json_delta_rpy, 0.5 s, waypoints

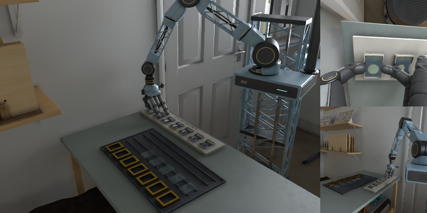R 358 -564 30, 1 5 -100, 25 97 6, 36, tips 0 -31 158, 30 118 163, 0 28 160, -30 115 164. Base. Camera 1634 594 882, -68 -59 -43, -64 77 -3

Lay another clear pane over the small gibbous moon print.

{"arm": {"position": {"x": 45.7, "y": 34.7, "z": 38.8}, "rotation": {"roll": -0.2, "pitch": 0.0, "yaw": -0.3}, "grip": 0.28, "thumb": {"thumb_x": 0.0, "thumb_y": -2.7, "thumb_z": 0.0}, "index": {"index_x": 0.0, "index_y": 4.5, "index_z": -4.4}, "middle": {"middle_x": 0.0, "middle_y": 2.7, "middle_z": 0.0}, "ring": {"ring_x": 0.0, "ring_y": 7.2, "ring_z": -5.2}}, "base": {"forward": -0.1, "left": 0.0, "turn_left": 0.0}}
